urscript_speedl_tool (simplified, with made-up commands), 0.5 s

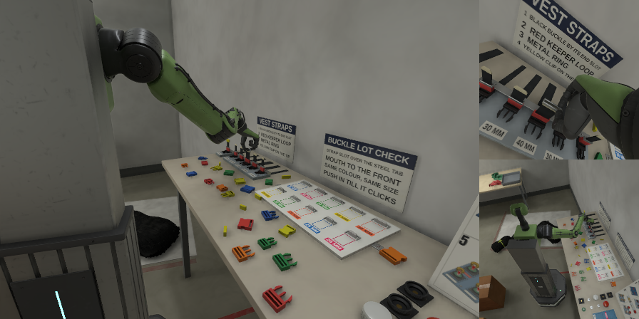R 59 348 1170, 3 100 3, 89 -4 45, 1, tips 17 34 106, 19 56 108, 7 45 62, -10 43 56. Base. Camera 439, 0 32 95, 100 -1 0

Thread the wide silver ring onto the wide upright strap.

speedl(in_tool([0.000, -0.003, 0.065, 0.07, 0.03, 0.00]), a=5)
rq_move(255)
set_thumb([0.001, -0.002, 0.002])
set_index([0.000, 0.000, 0.000])
set_middle([0.000, 0.000, 0.000])
set_ring([0.000, 0.000, 0.000])
set_base([0.000, 0.000, 0.000])
